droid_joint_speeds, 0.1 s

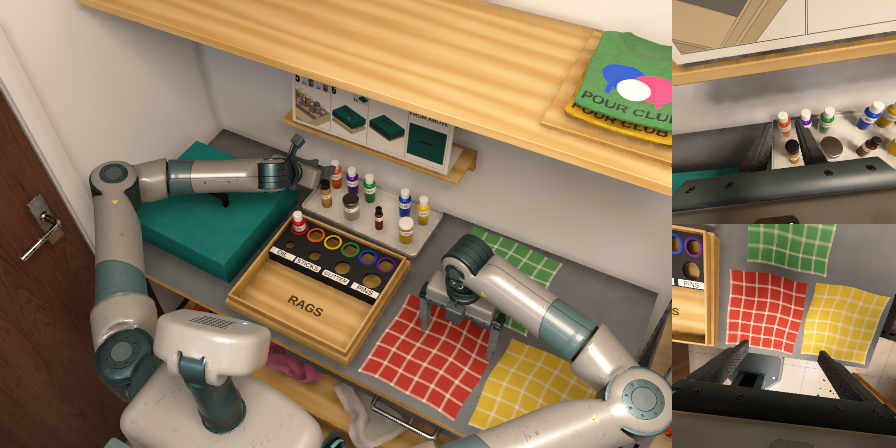R joints 100 48 -82 125 -76 98 -101, 476 -215 195, 0 0 -100, 0 -100 0, 128. L joints 95 50 -104 101 41 -53 73, 813 311 133, 79 0 -62, 0 -100 0, 41. Torso joints 623. Base. Camera -209 -431 1404, 52 37 -77, 51 -86 -7

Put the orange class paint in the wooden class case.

[0.00, 0.00, 0.00, 0.01, 0.00, 0.00, 0.00, 0.00, -0.16, -0.19, 0.03, -0.40, -0.01, 0.20, -0.09, 0.68, 0.001, 0.000, 0.000, 0.00]
